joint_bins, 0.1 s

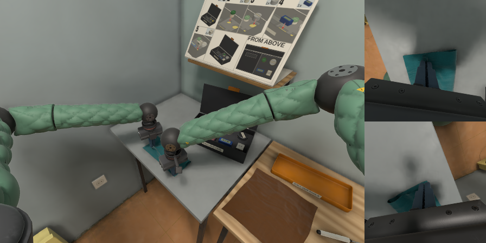R joints 94 0 -120 104 -94 60 -125, 549 225 15, 0 0 -100, -76 64 0, 2. L joints 63 66 -83 111 73 -79 -86, 666 397 15, -1 1 -100, 73 -68 -1, 3. Torso joints 706. Base. Head 20 39. Camera 141 36 677, 73 27 -63, 35 -94 0

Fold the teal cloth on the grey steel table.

128 127 128 128 128 128 129 67 128 129 128 129 127 128 128 66 128 128 128 128 128 128
